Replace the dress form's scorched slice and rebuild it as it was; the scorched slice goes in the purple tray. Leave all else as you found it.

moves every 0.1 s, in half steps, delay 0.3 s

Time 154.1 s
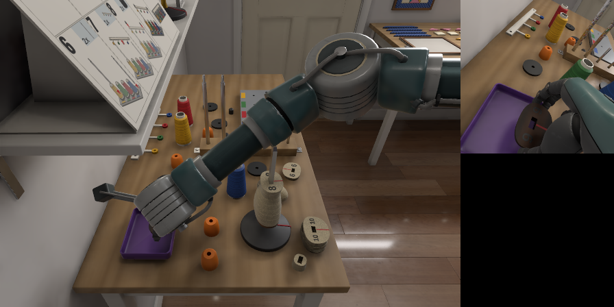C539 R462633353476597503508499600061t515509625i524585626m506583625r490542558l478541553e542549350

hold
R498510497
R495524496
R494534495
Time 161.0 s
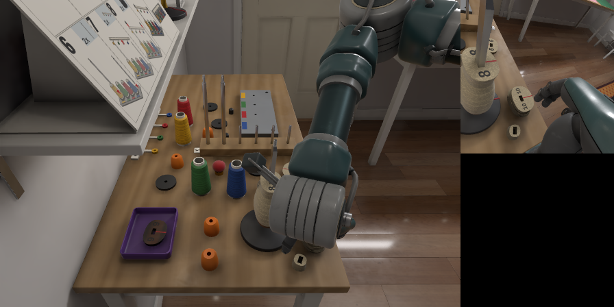C539 R537612334490599513578499562080t515499625i524594626m506594625r490540566l478539559e557535371

R566488586490568497500
R553496592490576497500
R542504598490584500500
R526516599491590501500
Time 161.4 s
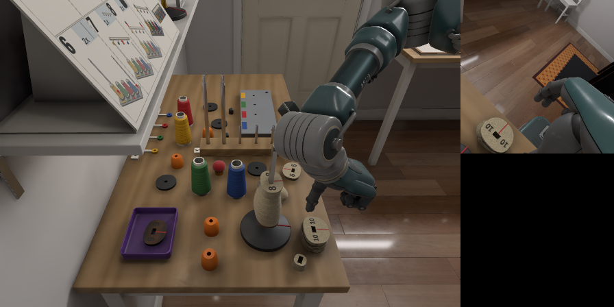C539 R552608349499600508598500521080t515499625i524594626m506594625r490540566l478539559e579534387

R513526598494592502500
R498536594495592503500e552502508
R489542591498592504500e532502504
R478546587501592504500e513504501
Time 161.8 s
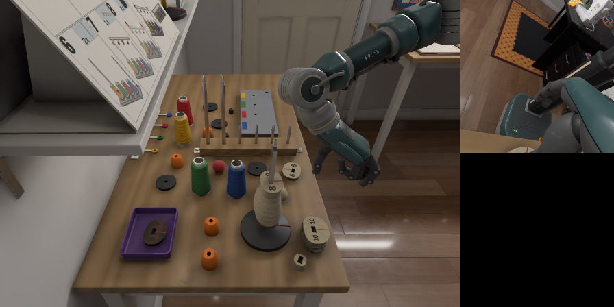C539 R559609367501600501595499469080t515499625i524594626m506594625r490540566l478539559e605536395

R473550583501592504500
R467552582501592504500
R467556582501590504500
R468558576503584505500
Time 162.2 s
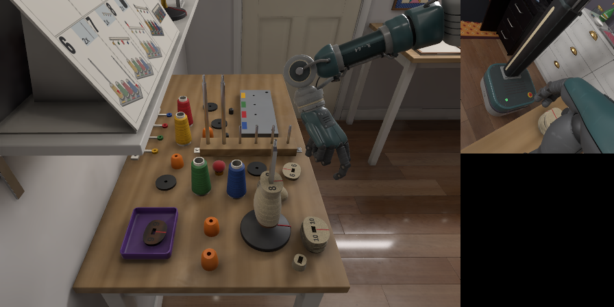C539 R555619388499600497549498413080t515499625i524594626m506594625r490540566l478539559e612537396

R473560563503574505500
R483560539502548503500
R493554515502522503500
R496534498501506502500
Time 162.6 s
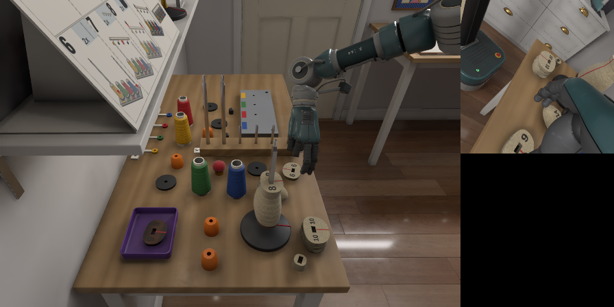C539 R548631404496600499489498401080t515499625i524594626m506594625r490540566l478539559e610540395

hold
hold
R504498495
hold
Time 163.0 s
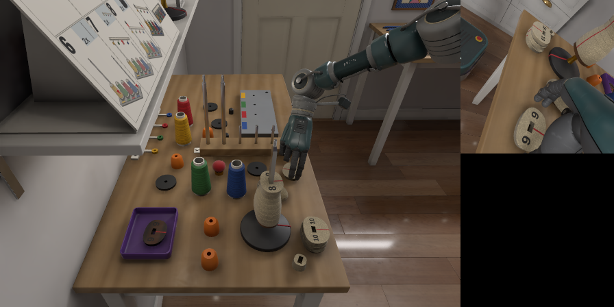C539 R546640408495600500472498404080t515499625i524594626m506594625r490540566l478539559e606544395

hold
hold
R501498494
hold
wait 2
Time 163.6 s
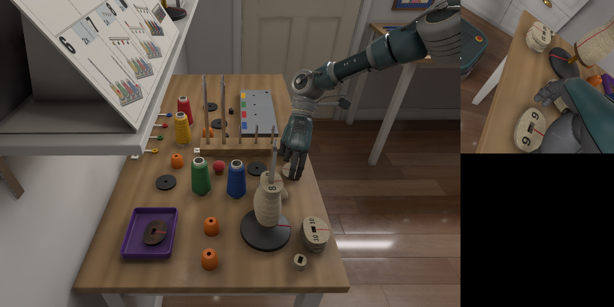C539 R546640408494600500473498404080t515499625i524594626m506594625r490540566l478539559e606544395

R494506499
R487516499
R489522498502500499500
R496520498
hold
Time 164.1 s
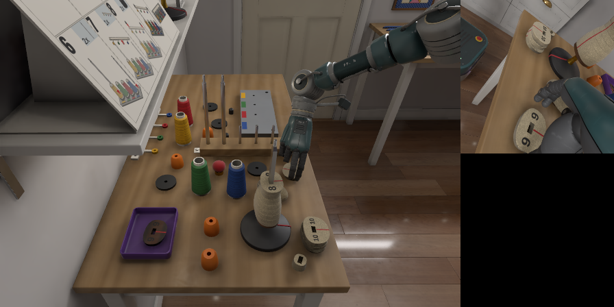C539 R546640408494600500473498404080t515499625i524594626m506594625r490540566l478539559e605545394

R502502496
hold
hold
Rt500504500i500495500m500495501
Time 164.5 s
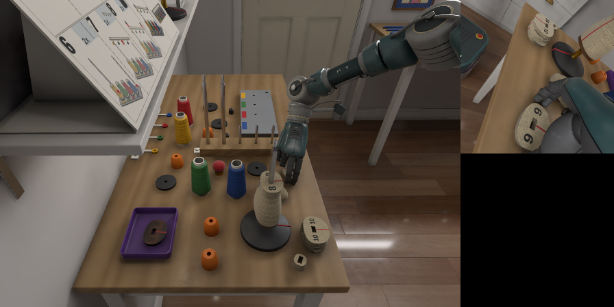C539 R544645408495600500473499404080t515499625i524594626m506594625r490540566l478539559e601547393

Rt500510500i500490500
R502498499i500496500m500495500
Rt500503500i500496500m500495500
Rt500498500i500501500m500495500
Rt500501500i500499500m500499500
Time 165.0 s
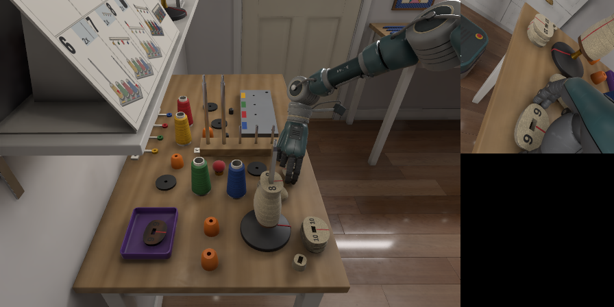C539 R544644408495600500473499404068t515505625i524588626m506591626r490540566l478539559e601547393

Rt500506500i500497500m500499500r500500498l501500499
Rr500500497l501500497
Rt500506500i500496500m500498500
Ri500496500m500497499r500500497
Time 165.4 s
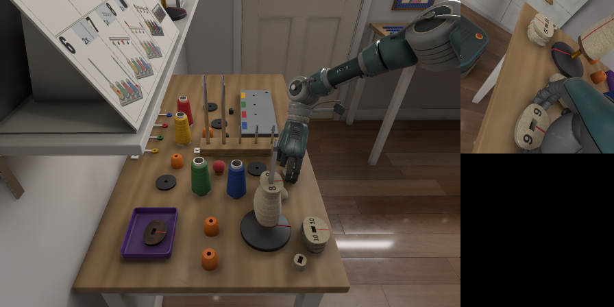C539 R544645408495600500473499404066t515507625i524588626m506587626r490540566l478539559e601548393

Rr500500497l500500498
Ri500496500l500500498
Rm500497500r500500497l500501498
R502496496r500501498l500501498
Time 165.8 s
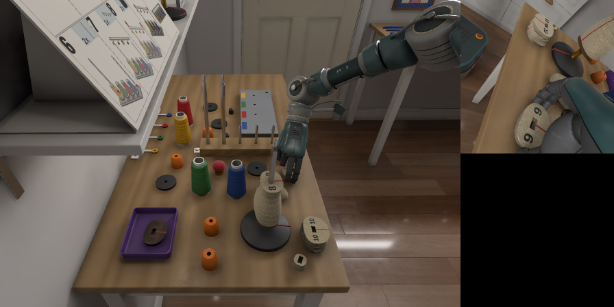C539 R544645408495600500473499404063t515509625i524587625m506586625r490540562l479539556e601548393

R502492496
R502484496e497492502
R500478497501498502500t501506500i499496500r500501499
R499464491501486502500
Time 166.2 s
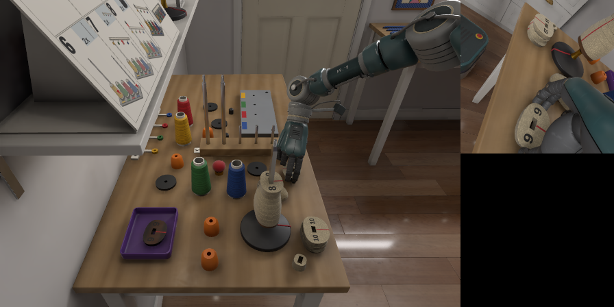C539 R544644408495600500472499404063t515509625i524587625m506586625r490541559l478540553e601547393

R498448480500464500500
R494434467499440498500
R492432457499420498500
R490434451499408498500
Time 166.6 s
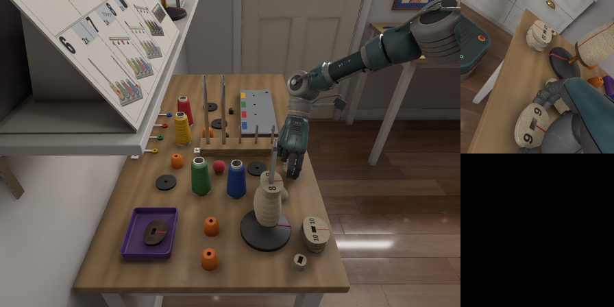C539 R544639407494600501479499402063t515509625i524587625m506586625r490542559l478540553e602545394

R490438451499404498500
R490438451499402496500e453472489
R491436450499402496500e457470491
R490436448500402497500e460468489
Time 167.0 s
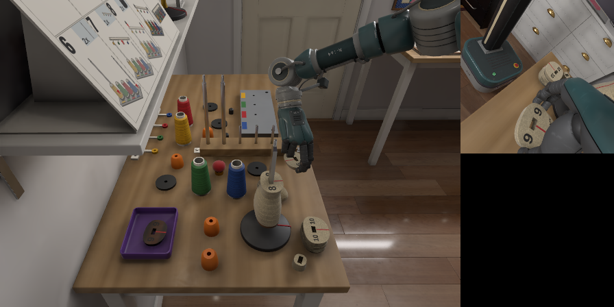C539 R542626399494600498535500406063t515509625i523587625m506586625r490542559l478540553e599540394

R490436448499404498500
R489436449499404498500
R490438451500404497500
R491438450500404497500t499506500
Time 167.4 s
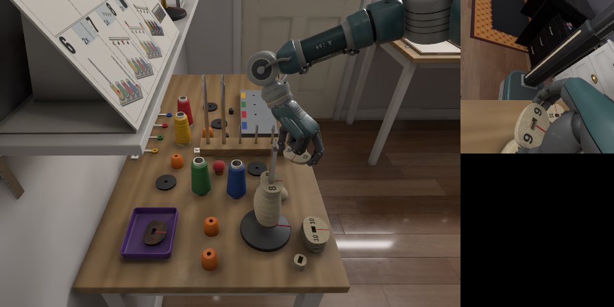C539 R541615391497600496582500442063t515509625i523587625m506586625r490542559l478540553e592534392

R490438448500404497500
R490436448499404498500e490468493
R490438448499404498500e493468493
R490438448500406500500e498468494
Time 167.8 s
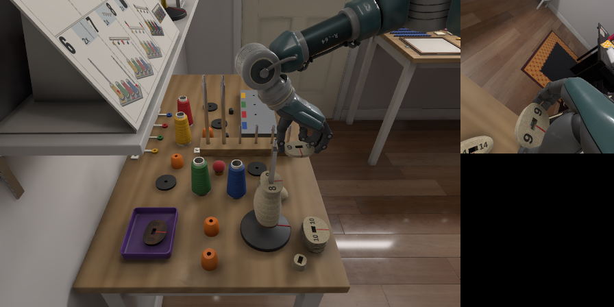C539 R539601380502600496599499516063t515509625i523587625m506586625r490542559l478540553e588528391

R490438448500406500500e505470497
R493438449499404498500
R493438449500404497500
R494444453500414500500
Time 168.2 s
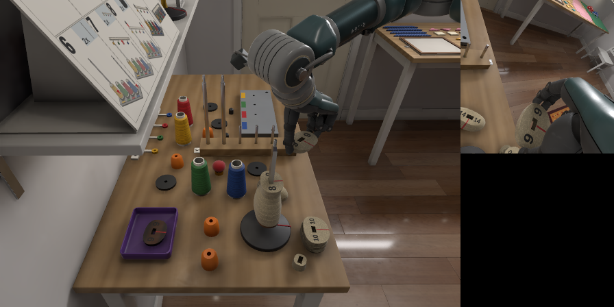C539 R537590371504600497573499568062t514509625i523586625m506586625r490542559l478540553e587522389

R495454462500432500500
R497470475500454500500
R498486487
R499496496500494500500
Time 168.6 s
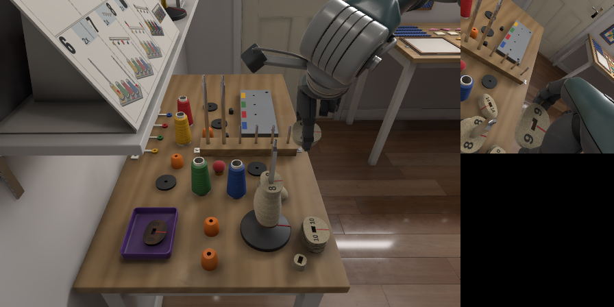C539 R535576361505600501510499600062t514509625i523586625m506586625r490542559l478540553e590517389

Rt501506500
hold
R495500496
R478500496500502500500
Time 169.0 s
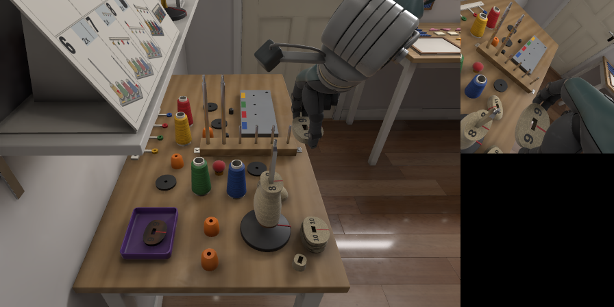C539 R535574359505600502495498600062t514509625i523586625m506586625r490542559l478540553e592516390

R463502497e471490486
R453504496500502500500e466486483
R456506497500502500500
R463508497
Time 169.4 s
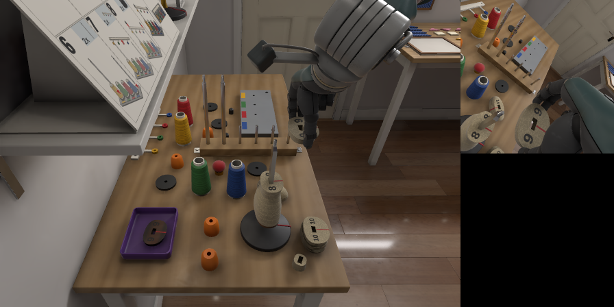C539 R532574359505600502496498600063t515508625i523586625m506586625r490542559l478540553e590516389

R476508497
hold
hold
R503498498
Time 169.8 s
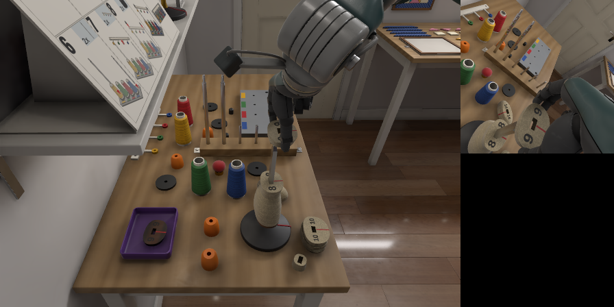C539 R523576359506600501497499600063t515508625i523586625m506586625r490542559l478540553e583514386

hold
R502500499
R502504499
R502508499
R502512496
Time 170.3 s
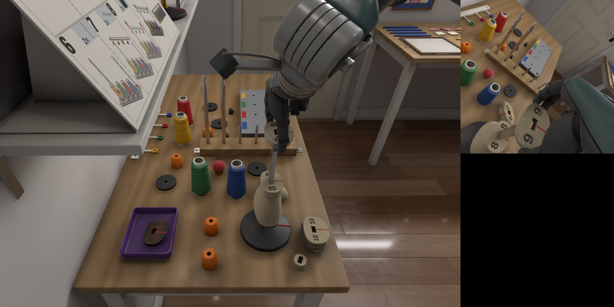C539 R522576359505600502497499600063t515508625i523586625m506586625r490542559l478540553e582514385

R502514496
R502516496
R500514497
R502512499
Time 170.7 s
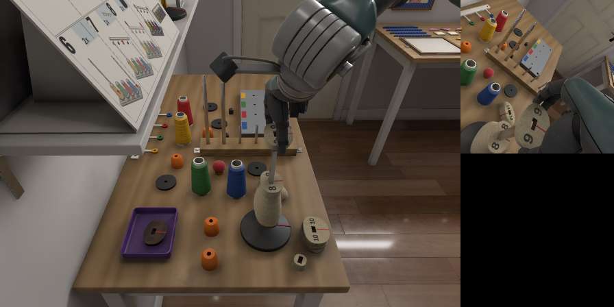C539 R522578359505600502497499600063t515508625i523586625m506586625r490542559l478540553e582514386

R503508498
hold
R502500496
hold
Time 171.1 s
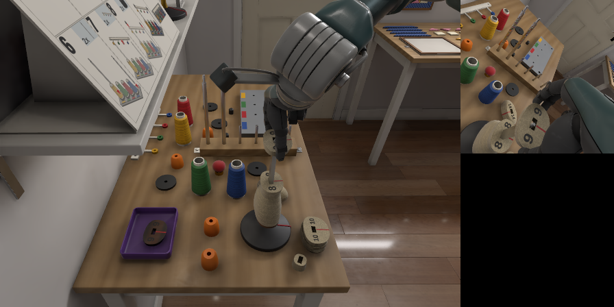C539 R522581359505600502497499600063t515508625i523586625m506586625r490542559l478540553e581515385

hold
R500500497
hold
R500502497
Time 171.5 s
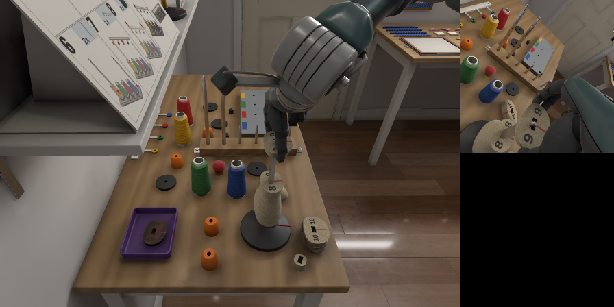C539 R522582359505600502497499600063t515508625i523586625m506586625r490542559l478540553e581516386

R502504496
R502506496
R502506496
R502508499
R502506499
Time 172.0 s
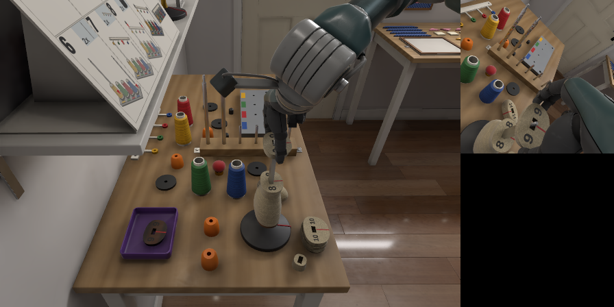C539 R522582359505600502497499600062t515508625i523586625m506586625r490542559l478540553e581516385

hold
Rt500506499i500496500m500497500
hold
hold
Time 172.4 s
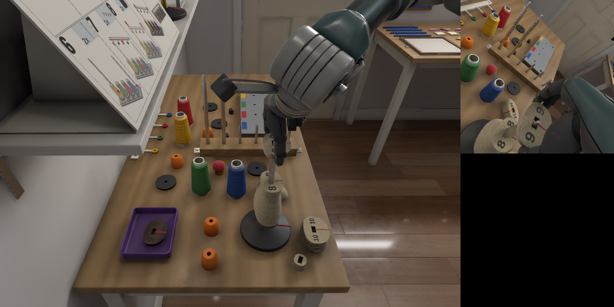C539 R522584359505600501497499600060t515510625i523585625m506585625r490542559l478540553e581517385

R501500494500494500500t500503500i500497500m500499500
R501502494500490500500t500502500i500498500r500500501l500500501
R501504494r500500502l501500502
R502504496t501501500r500499503
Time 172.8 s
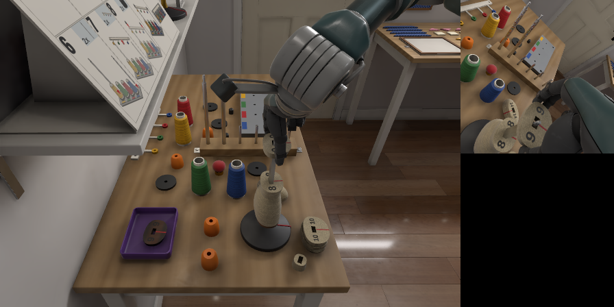C539 R522584359505600502496499600059t515510624i524585625m506584625r490542559l478540553e581517385

R502506496i500499500m501500500r500499503l501499502
R502506499l500499502
R502506499r500500502l500499502
R502506499t500501500i500499500m500499500
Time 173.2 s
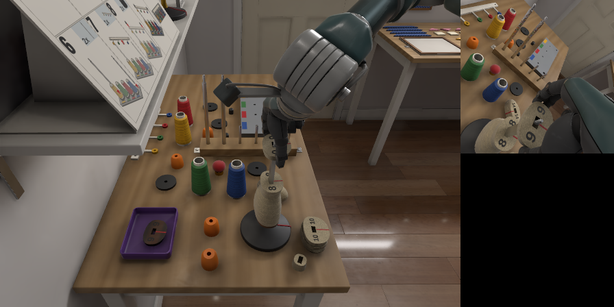C539 R522585358505600502492499600060t515510624i524585625m506585625r490541561l479540555e581517386

Rl500500501
Rr500500501
Rl500500501
R502498496
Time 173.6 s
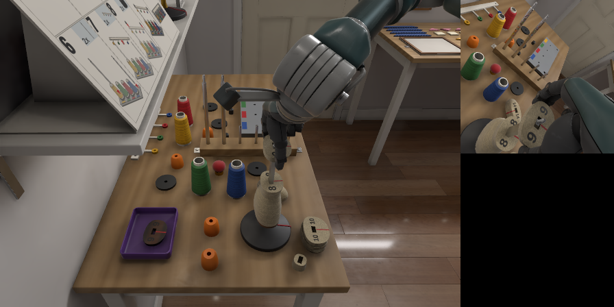C539 R522586359505600502492499600059t515510624i524584625m507584625r490541563l479539557e581518386

hold
R504500495
R504502495500502500500
R502504496
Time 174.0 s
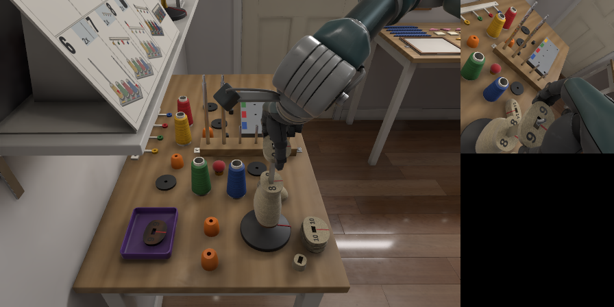C539 R522586358505600502492499600058t515511624i524584625m507584625r490541564l478539558e581518386

R502504496t500501500i500498500
R502504496t499500500i500499500
R502506496
R500506497t500498500i500501500m500501500r500500502l501500502
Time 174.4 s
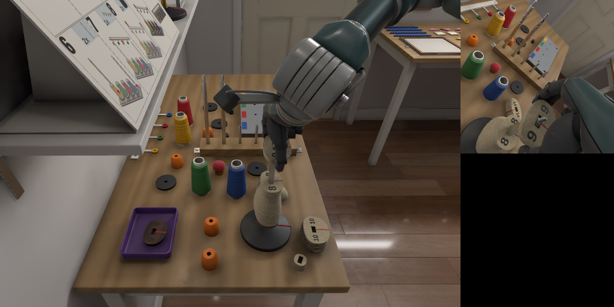C539 R522587358505600501493499600058t515511624i524584625m507584625r490541564l478539558e580518386

R502506499
hold
Rr500499501
hold
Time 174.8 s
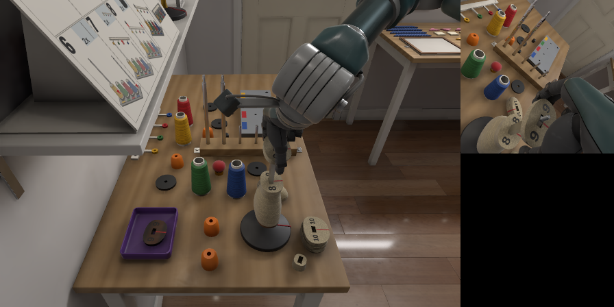C539 R522589358505600501493499600059t515510624i524584625m507584625r490541565l479539559e580518386

Rt500496500i500504500m500503500
Rt500492500i500508500m500508500
hold
hold
hold
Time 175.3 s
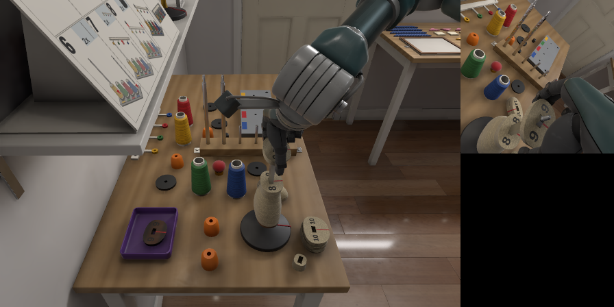C539 R522589358505600501493499600060t515509624i524584625m507585625r490540567l479539560e580519386

hold
hold
hold
hold
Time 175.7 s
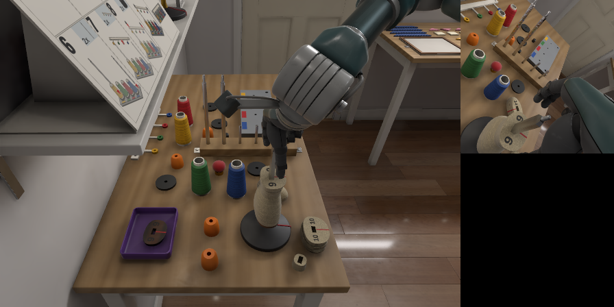C539 R522589358505600501493499600076t515501624i524592625m507592625r490540567l479539560e580519386

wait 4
R502492499
R502484499500502500500
R502482499
R502482499
R502482499500502500500
R502482499
R502484499
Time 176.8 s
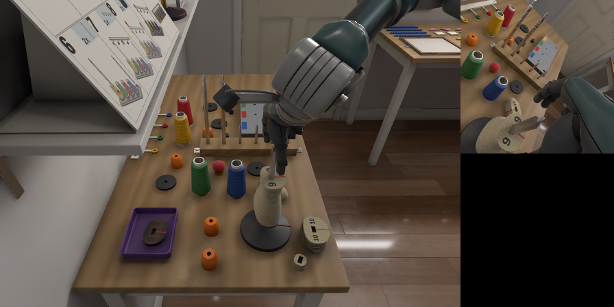C539 R522587358505600501494499600076t515501624i524592625m507592625r490540567l479539560e580518386

R500482500501502502500
R500482500
R502484499500502500500
hold
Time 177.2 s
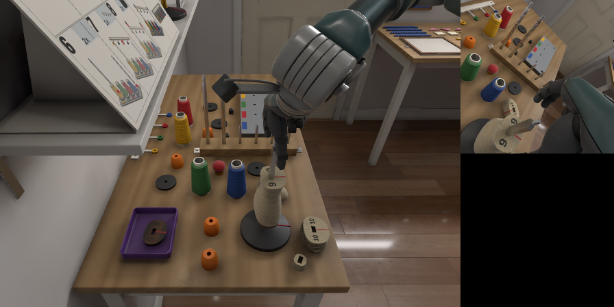C539 R522583359506600501495499600076t515501624i524592625m507592625r490540567l479539560e581517386

hold
hold
hold
Rt500499500
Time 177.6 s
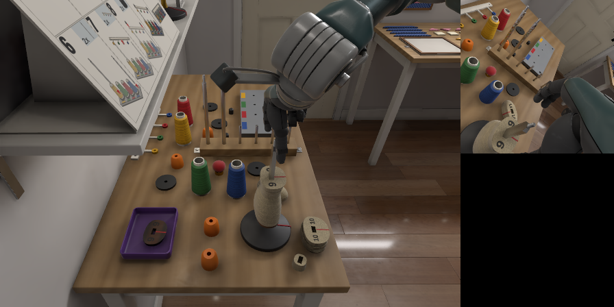C539 R522581359505600501496499600076t515501624i524592625m507592625r490540567l479539560e582516386

Rt500494500i500506500m500506500
hold
hold
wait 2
R500498497
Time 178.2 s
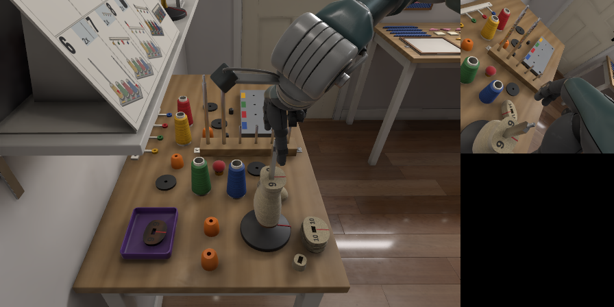C539 R522581359505600501496499600086t515496624i524597625m507597625r490540567l479539560e582516386

R502482496
R502462496
R517480493501502502500
R536524489
R552566488502504499500
R554580486500504500500e506532508
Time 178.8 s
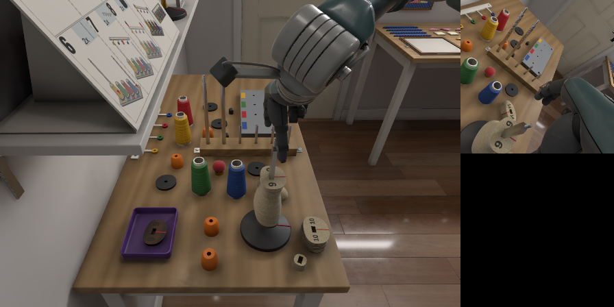C539 R522578359505600501496499600087t515495624i524598625m507598625r490540567l479539560e582515386

R553586485499504498500e502532506
R550586484500504500500e499532506
R551588486500504500500e498536504
R551588486500504500500
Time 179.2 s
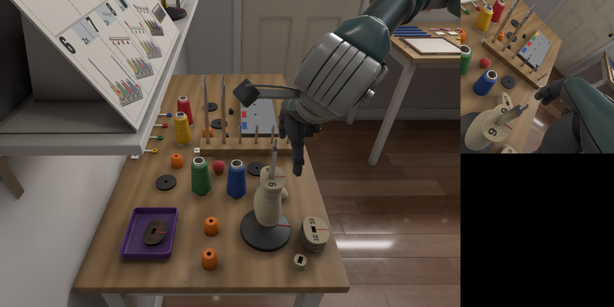C539 R531587357505600502499498600087t515495624i524598625m507598625r490540567l479539560e584519388

R550588487
R542588487500502500500
R532592490500502500500
R524594493500502500500
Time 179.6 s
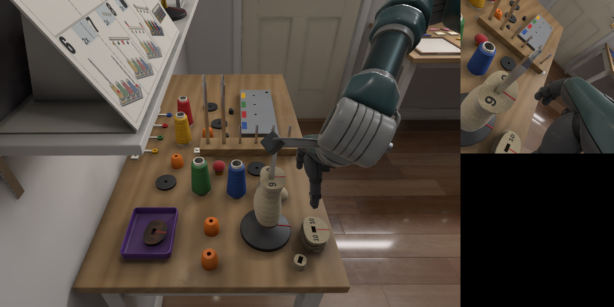C539 R540605355505600502501498600087t515495624i524598625m507598625r490540567l479539560e583526388

R517582496e492554496
R508564497
R504538499
hold
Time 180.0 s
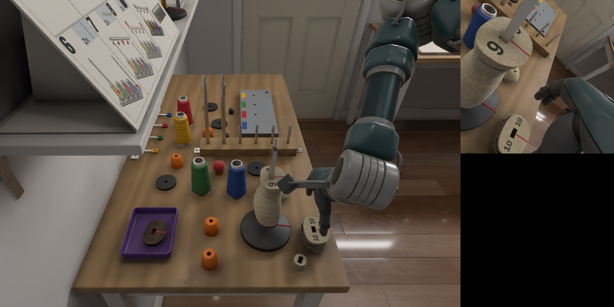C539 R547624353506600502503498600087t515495624i524598625m507598625r490540567l479539560e579535387

hold
R500498497
hold
hold
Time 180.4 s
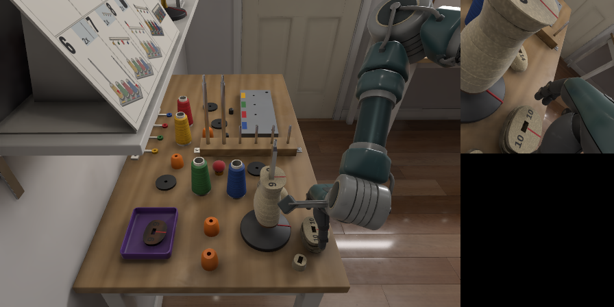C539 R548634353505600502503498600087t515495624i524598625m507598625r490540567l479539560e577542386

hold
R500498500
hold
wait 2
R502512496
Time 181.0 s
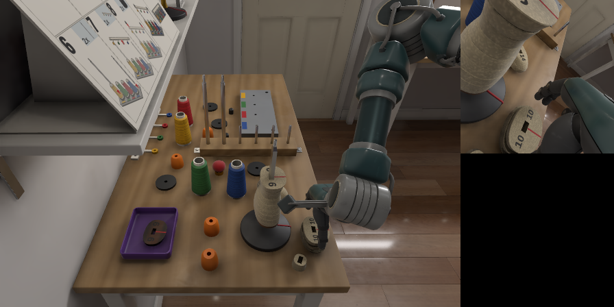C539 R548634353505600502503498600087t515495624i524598625m507598625r490540567l479539560e578542386

R502522496500502500500
R502526496
R500522497e502520499
R503514498e506516501
Re503504500
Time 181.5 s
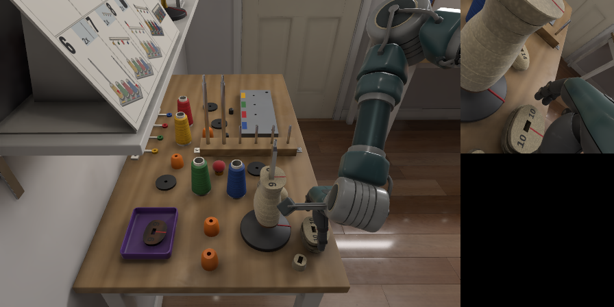C539 R548636353505600501504498600087t515495624i524598625m507598625r490540567l479539560e577543386

hold
hold
Rt500503500i500497500m499497500
Rt500509500i500492500m499492500
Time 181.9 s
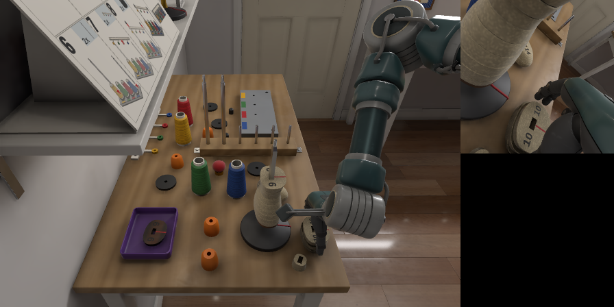C539 R548639353505600501504498600087t515495624i524598625m507598625r490540567l479539560e577545385

Rt500502500i500499500m500499500r500500499
Rt500507501i500497501m500497500r500501498l500500498
R500500497t500503500i500496500m500496500r499500500l500500499
Rt500504500i500496500m500495500
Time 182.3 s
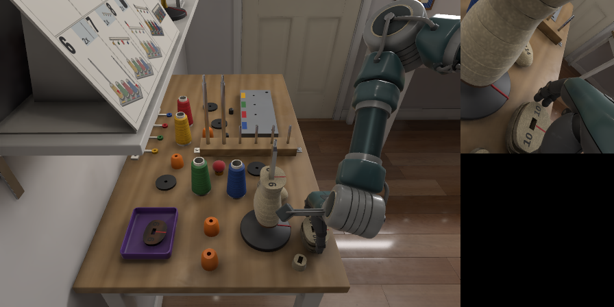C539 R548639353505600501504498600077t515501624i524593625m506593625r490540567l479539560e576545385

Rt500502499m500495500r500500501l500500501
R502498499t500499500m500499500
Rt500505500i499498500m500497500r500500499l500500499
Rt500506501i499497500r500500497l501500497
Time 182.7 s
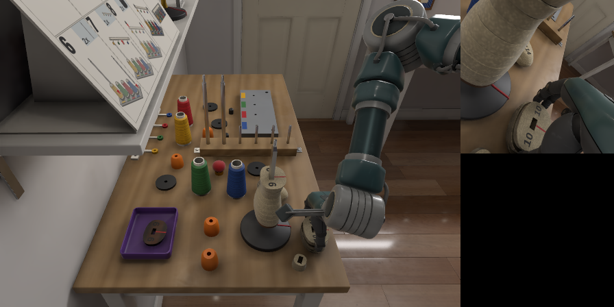C539 R548639353505600501504498600070t515504625i524590626m506590625r490540566l479539559e576545385

Rt500507500i500497500m500497500
Ri500496500m500496499r500500497l501500497
Rr500500497
Rl500500498
